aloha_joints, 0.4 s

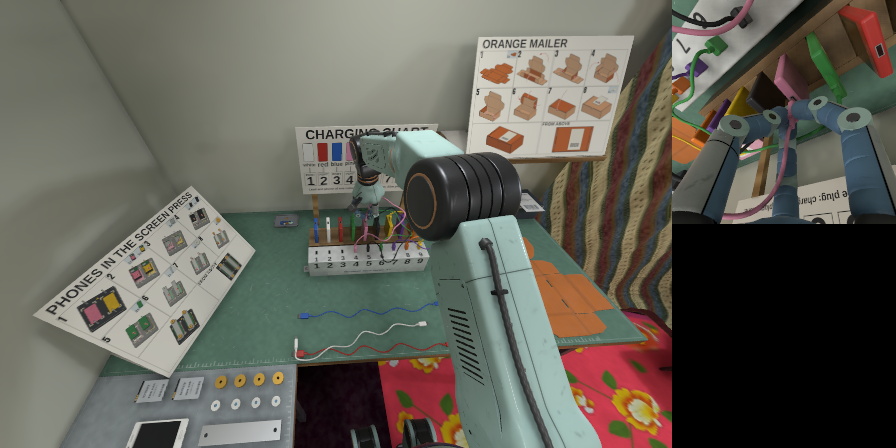R joints -5 39 65 -9 65 -10, 615 26 157, 5 -13 -99, 94 33 1, 2, tips 0 -3 145, 15 8 144, -3 6 147. Torso joints 244. Base. Camera 55 201 695, 70 -8 -71, -12 -99 0
[-0.096, 0.684, 1.133, -0.165, 1.129, -0.173, 0.01, 0.000, -0.003, 0.145, 0.015, 0.008, 0.144, -0.003, 0.006, 0.147, 0.244, 0.000, 0.000, 0.000]

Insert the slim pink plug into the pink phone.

[-0.096, 0.693, 1.134, -0.167, 1.121, -0.170, 0.14, 0.000, 0.019, 0.129, -0.008, -0.004, 0.128, 0.025, -0.015, 0.120, 0.244, 0.000, 0.000, 0.000]
